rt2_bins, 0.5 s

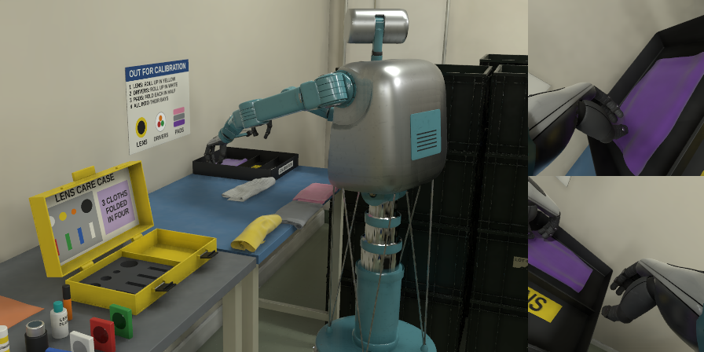R 697 -61 948, 14 4 -99, 95 29 14, 34, tips 15 22 124, 21 71 125, 4 71 125. L 704 187 860, 13 1 -99, -99 -10 -13, 15, tips 15 -32 124, 21 -62 125, 4 -62 125. Base. Camera -1196 1734 1462, 70 -67 -26, -69 -72 1

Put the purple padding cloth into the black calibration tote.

0 128 128 128 128 128 128 166 128 128 128 128 128 128 128 128 128 111 127 128 126 150 147 169 128 135 128 128 120 128 128 120 128 128 128 128
